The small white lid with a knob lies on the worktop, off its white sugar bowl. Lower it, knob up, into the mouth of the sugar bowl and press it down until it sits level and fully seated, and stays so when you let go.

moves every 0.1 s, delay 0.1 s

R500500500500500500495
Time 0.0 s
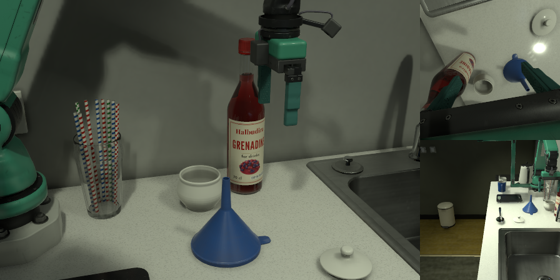C522 R526573454500600500525500403110

R502501496
R505503490500500500483
R512507477
R519511464500500500487
R525516453
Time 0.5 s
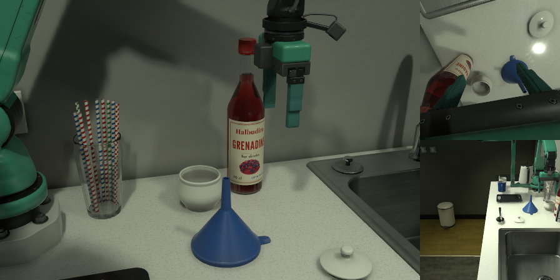C522 R528574450500600500525500403083

R528519446500500500487
R529523444
R529526443500500500487
R528531445
R527536447500500500491
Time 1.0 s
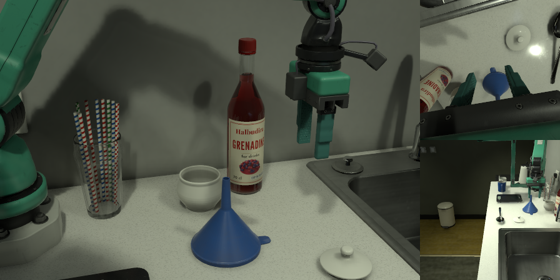C522 R538582430500600500526500403054

R525542451
R523548456
R519550465
R513549474
R508542484
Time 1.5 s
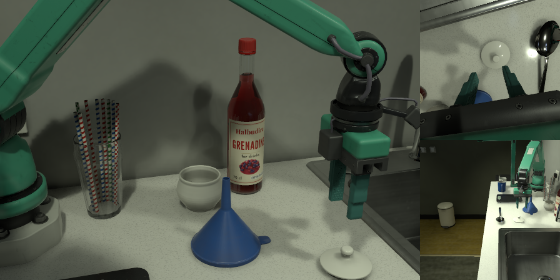C522 R548599413499600500526500403045

R504533491
R502521496
R501512499
R500505500
hold
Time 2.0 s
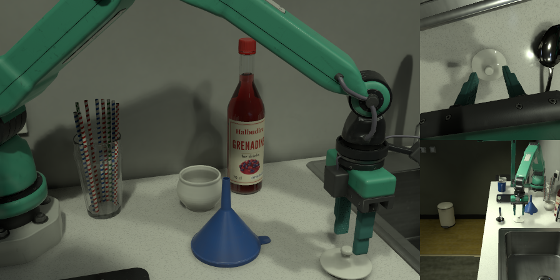C522 R549609409500600500526500403045

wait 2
R500500500500500500496
R500503501
R499507502500500500491
R499512502
R499515502
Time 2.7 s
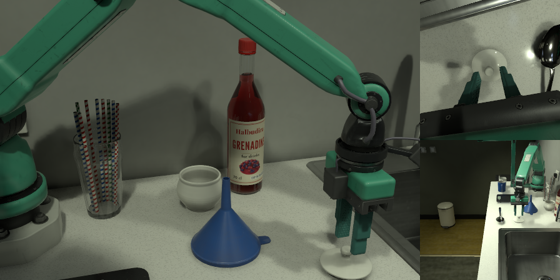C522 R549610410500600500526500403036

R499513501
R500510501
R500506500
R500504500500500500497
R500502500500500500497
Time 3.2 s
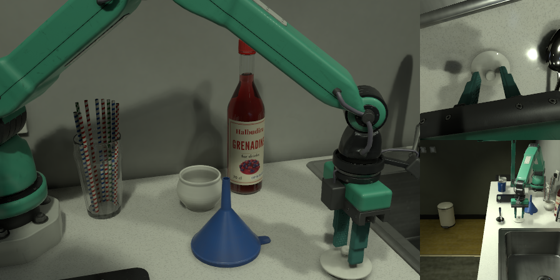C522 R549615410500600500526500403036

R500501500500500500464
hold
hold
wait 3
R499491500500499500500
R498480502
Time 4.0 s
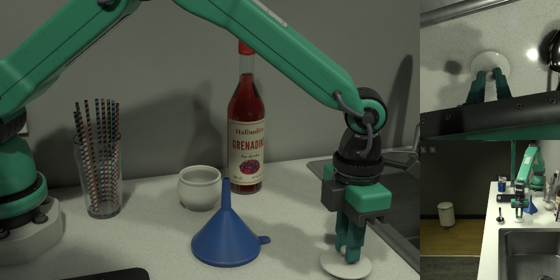C522 R549615410500600500526500403019

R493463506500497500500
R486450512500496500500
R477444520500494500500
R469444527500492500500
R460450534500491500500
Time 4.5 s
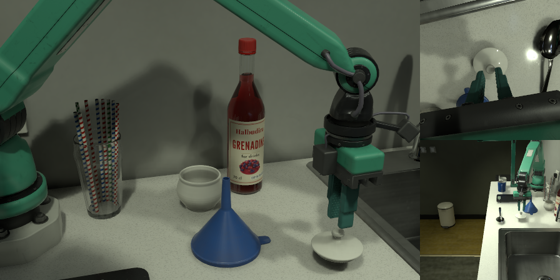C522 R544600414500600500530500405014

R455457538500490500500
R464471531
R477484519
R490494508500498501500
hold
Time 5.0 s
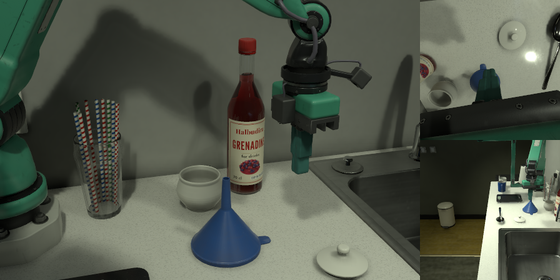C522 R531586425501600500539500408000

hold
hold
R506499495500500500510
R514500488500500500523
R526504477
R536511469500500500517
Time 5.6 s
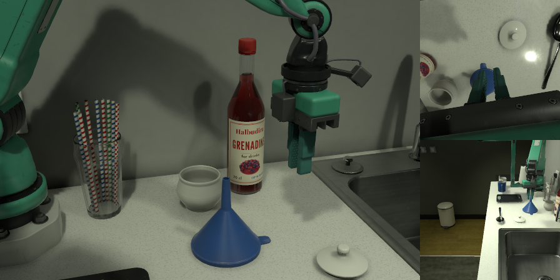C522 R532586424500600500540500408023

R539526466
R536540469500500500505
R527550477
R518551485
R509543492
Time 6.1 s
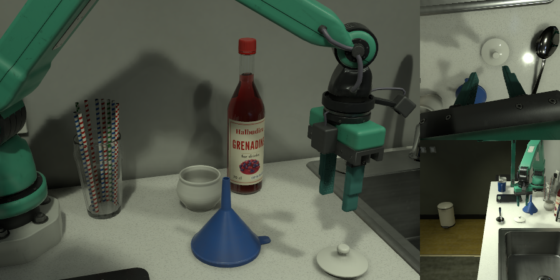C522 R545596413499600500540500408045

R504531496
R501519498
hold
hold
hold
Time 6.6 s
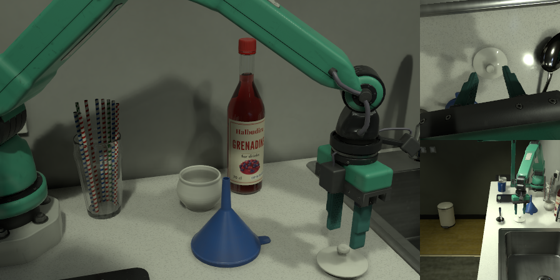C522 R548608411500600500540500408045

hold
R501504501500500500496
R501509501500500500491
R501515501
R500518500
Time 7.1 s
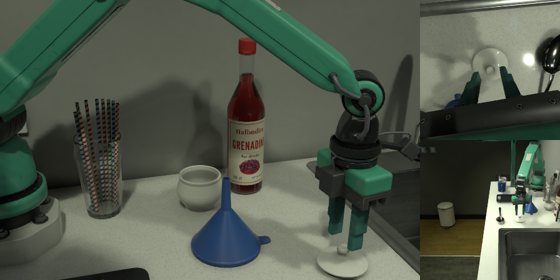C522 R548610411500600500540500408036

R500516500
R500513500
hold
R500504500500500500497
hold
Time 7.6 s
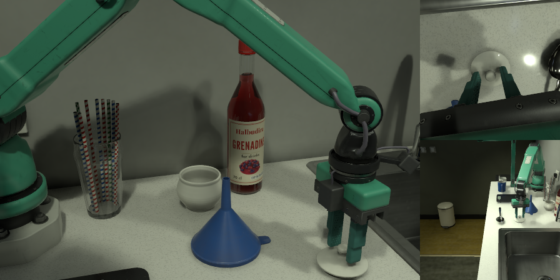C522 R548615411500600500540500408036

R500500500500500500467
R500500500
hold
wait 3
R500491500
R498481501500499500500
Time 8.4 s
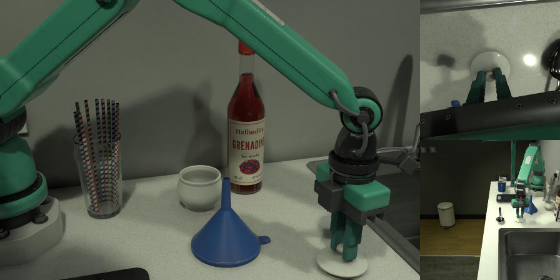C522 R548615411500600500540500408018

R494464506500498500500
R487451511500497500500
R478444520500497500500
R469444526500496500500
R461450533500495500500
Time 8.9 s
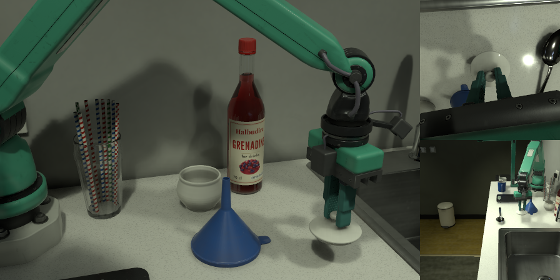C522 R544600415500600500542500409018

R455456538500494501500
R451464541500494501500
R449471544500494501500
R447478546500494500500
R445484547500494500500
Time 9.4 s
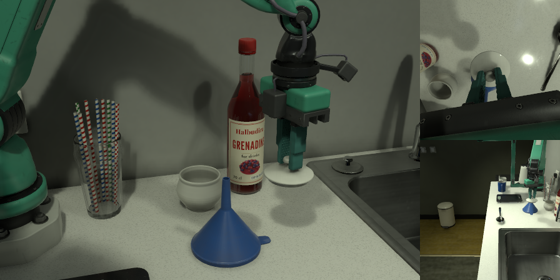C522 R526585430500600500549500413018

R444490548500495500500
R444496548500495501500
R444503548500496501500
R446511546500496501500
R452520540
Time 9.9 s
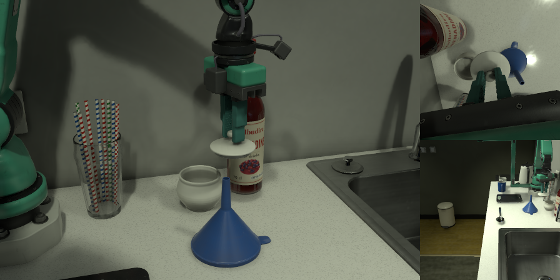C522 R505582448500600500555500416018

R461527533500498500500
R473528522
R485525513500499500500
R493517506
hold
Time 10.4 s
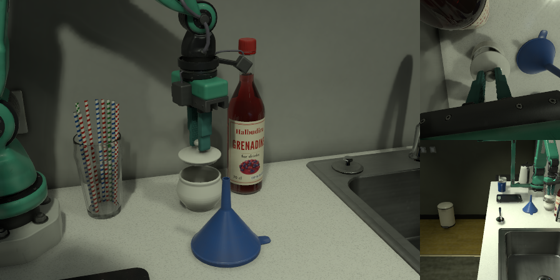C522 R492591458500600500557500418018

hold
hold
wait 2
R501504501
R502508503
R502512503
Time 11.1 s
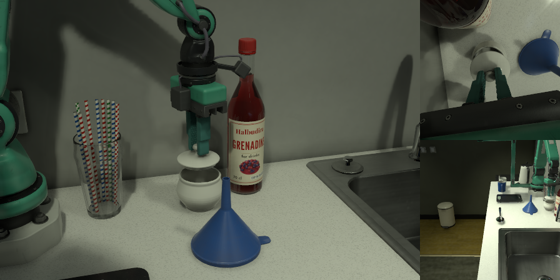C522 R492593458500600500557500418018

R501513503
R501513501
R500512501
R500511500
R500510500
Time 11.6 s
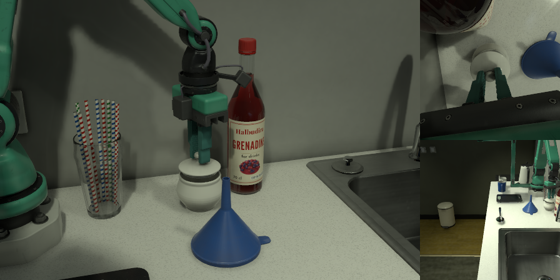C522 R492598459500600500557500418018

R500511500
R500511500
R500510500
R500510500
hold
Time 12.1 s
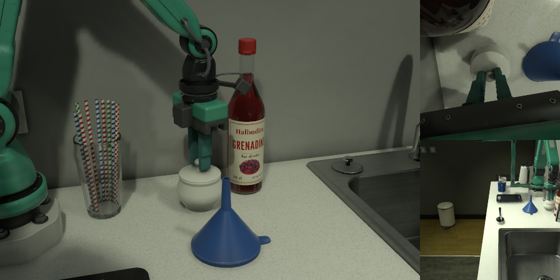C522 R492601459500600500557500418018

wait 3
R500506500
R500502500500500500516
R500501500
hold
hold
R499498500500500500521
R500495500
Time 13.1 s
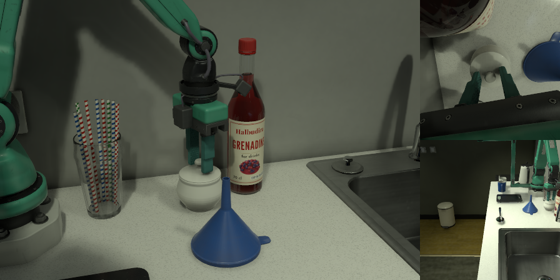C522 R492601459500600500557500418034

R500490500500500500520
R500482500
R500474500500500500520
R500463500
R500455500500500500515
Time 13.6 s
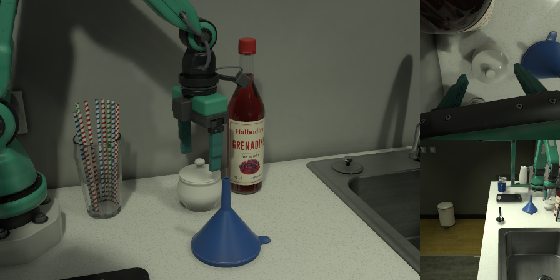C522 R492597459500600500557500418095

R500452500
R500453500
R500462500
R500472500
R500484500
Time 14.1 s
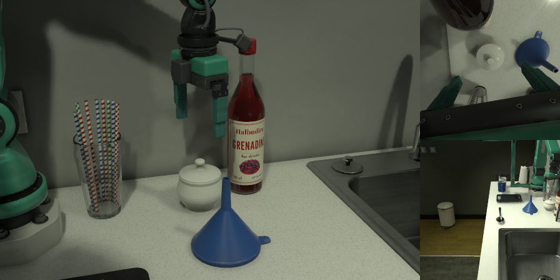C522 R492580459500600500557500418110

hold
hold
hold
hold
hold
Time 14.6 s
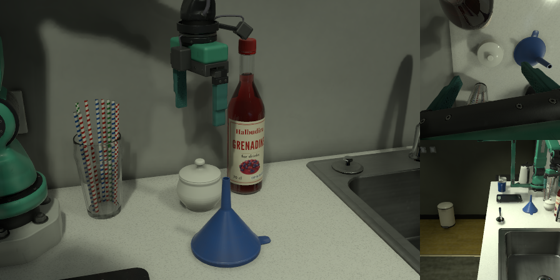C522 R492576459500600500557500418110

hold
hold
hold
hold
hold
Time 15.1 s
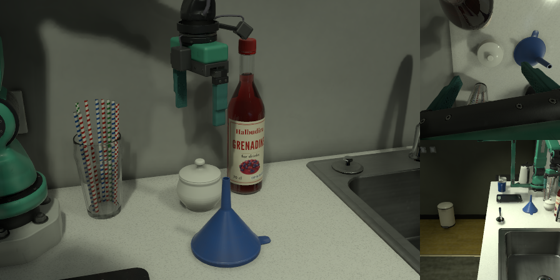C522 R492576459500600500557500418110

done
